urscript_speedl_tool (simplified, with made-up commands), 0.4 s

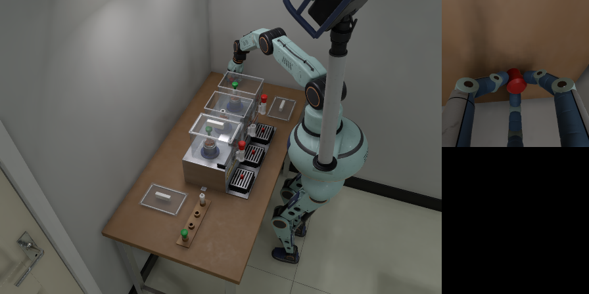R 40 1328 1822, -21 96 18, -73 -27 63, 25, tips 0 -19 147, 18 11 147, -18 10 147. Base. Camera 2078, -1 72 69, 100 2 0

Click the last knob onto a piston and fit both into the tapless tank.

speedl(in_tool([0.000, 0.000, 0.000, 0.00, 0.00, -0.01]), a=5)
rq_move(238)
set_thumb([0.000, 0.011, -0.003])
set_index([-0.015, -0.007, -0.009])
set_middle([0.013, -0.007, -0.009])
set_base([0.000, 0.000, 0.000])
